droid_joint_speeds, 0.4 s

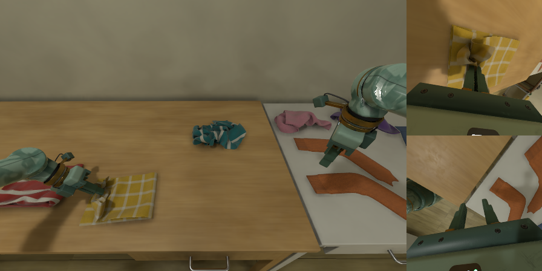R joints 80 65 -73 111 124 -117 34, 433 -334 1032, 0 0 -100, 76 -65 1, 36. L joints 59 66 -85 80 135 -63 15, 433 362 836, 4 -54 -84, 6 -84 54, 4. Torso joints 370. Base. Head 0 45. Camera 136 0 1409, 71 0 -71, 0 -100 0

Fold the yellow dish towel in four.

[0.00, 0.00, 0.00, 0.00, 0.00, 0.00, 0.00, 0.67, 0.15, 0.02, -0.13, 0.19, -0.44, 0.04, 0.42, 0.84, 0.000, 0.000, 0.000, 0.000, 0.00, 0.00]
